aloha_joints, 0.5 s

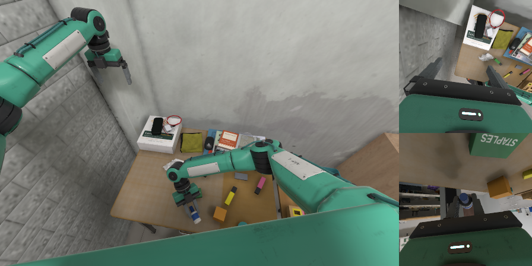R joints 52 7 -105 73 93 -91 50, 324 -12 61, -66 -25 -71, 35 -94 0, 30. L joints 87 26 -75 57 79 -100 18, 773 248 473, 1 1 -100, -20 -98 -1, 110. Torso joints 813. Base. Head -8 50. Camera 133 -10 859, 63 -9 -77, -15 -99 0
[1.525, 0.452, -1.303, 0.988, 1.385, -1.749, 0.308, 1.00, 0.906, 0.126, -1.826, 1.282, 1.617, -1.585, 0.876, 0.27, 0.813, 0.000, 0.000, 0.000, -0.146, 0.880]

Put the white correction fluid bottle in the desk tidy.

[1.525, 0.453, -1.303, 0.990, 1.384, -1.750, 0.310, 1.00, 0.942, 0.295, -1.827, 1.548, 1.531, -1.444, 1.069, 0.20, 0.813, 0.000, 0.000, 0.000, -0.146, 0.880]
